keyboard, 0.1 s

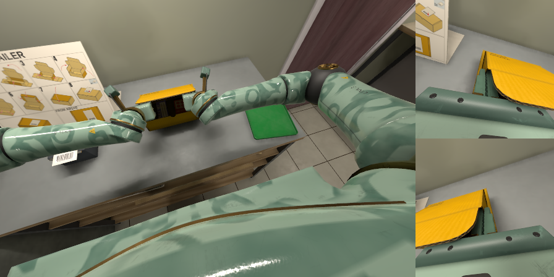R -48 422 418, -24 57 79, 96 4 27, 2. L -250 422 355, -25 57 79, 95 -3 32, 2. Base. Camera 546, 0 88 47, 100 0 0

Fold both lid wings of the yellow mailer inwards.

R> d1 f9 s2 i4 j1 x2 L> f9 s2 i4 j1 x1
